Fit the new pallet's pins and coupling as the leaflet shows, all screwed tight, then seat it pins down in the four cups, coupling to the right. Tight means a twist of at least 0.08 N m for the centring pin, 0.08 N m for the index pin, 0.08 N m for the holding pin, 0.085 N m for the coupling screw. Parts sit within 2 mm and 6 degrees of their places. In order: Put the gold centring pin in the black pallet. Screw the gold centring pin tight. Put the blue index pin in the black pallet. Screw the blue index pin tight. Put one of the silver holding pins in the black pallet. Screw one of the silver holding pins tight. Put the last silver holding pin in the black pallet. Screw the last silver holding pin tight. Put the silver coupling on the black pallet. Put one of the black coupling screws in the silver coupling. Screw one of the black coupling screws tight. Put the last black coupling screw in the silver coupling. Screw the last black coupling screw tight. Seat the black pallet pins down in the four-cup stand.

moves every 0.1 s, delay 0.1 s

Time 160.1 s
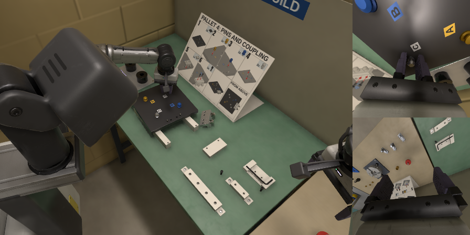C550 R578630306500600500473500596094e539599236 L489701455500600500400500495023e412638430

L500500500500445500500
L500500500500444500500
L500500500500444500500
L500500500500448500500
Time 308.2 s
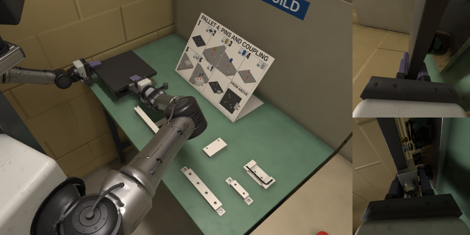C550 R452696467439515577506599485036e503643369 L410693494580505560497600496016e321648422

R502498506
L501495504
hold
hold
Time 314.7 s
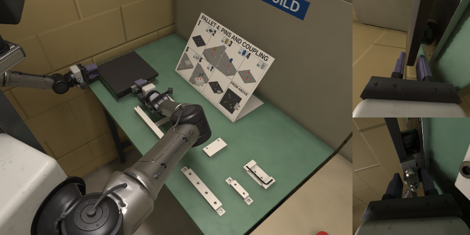C550 R458701461442517579508599485044e513647362 L402700490580504560497600497028e313649418

R510482486500499500540 L483476488500500500540
R508470489500500500540 L486467490500501500540
R507462491500500500540 L487464491500501500540
R507463491 L488464492501500499537
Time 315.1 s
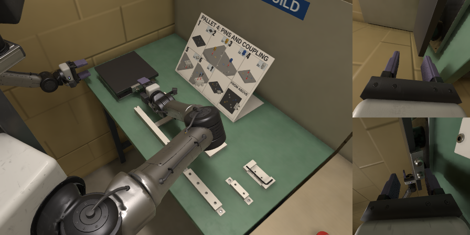C550 R462691456441517579508599485068e523640356 L395688485580504559497600497061e302642413

R506466492 L489469492
R504473493 L491475493
R502485496 L495487496
L499495499
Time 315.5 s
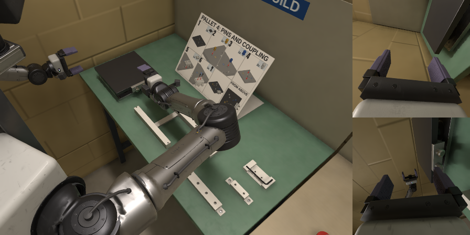C550 R465678453441517579508599485094e528633352 L390676481580503560498600498094e296637409

R500500500
hold
hold
hold
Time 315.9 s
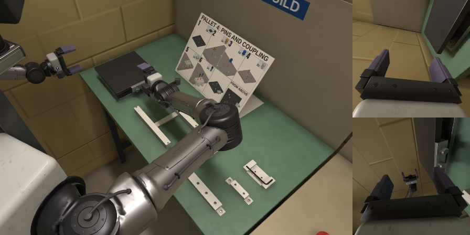C550 R465678452441517579508599485094e528633352 L390676481580503560498600498094e296637409

hold
hold
hold
hold
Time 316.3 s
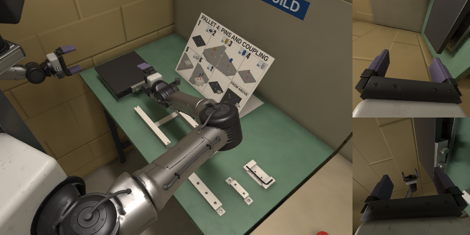C550 R465678452441517579508599485094e528633352 L390676481580503560498600498094e296637409

hold
hold
hold
hold
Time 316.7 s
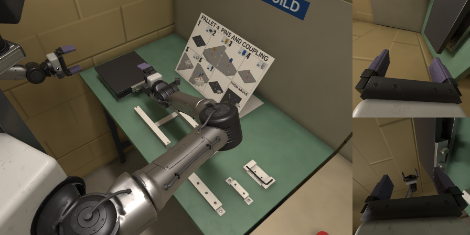C550 R465678452441517579508599485094e528633352 L390676481580503560498600498094e296637409

done
